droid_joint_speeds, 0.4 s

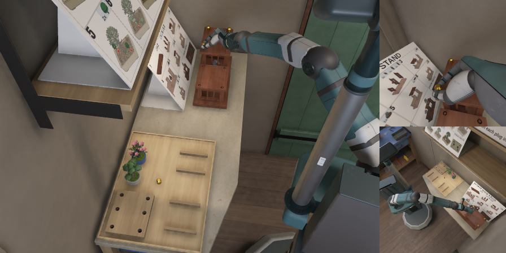R joints -55 53 65 4 63, 499 694 1084, -13 74 -66, 99 17 -1, 5, tips 17 32 124, 16 59 125, 6 45 63. Torso joints 684. Base. Camera -638 280 2010, 58 25 -77, 39 -92 0

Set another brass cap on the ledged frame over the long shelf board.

[0.02, 0.08, -0.10, 0.02, -0.01, 1.00, 0.000, 0.000, 0.000, 0.000, 0.000, 0.000, 0.000, 0.000, 0.000, 0.000, 0.000, 0.000, 0.000]
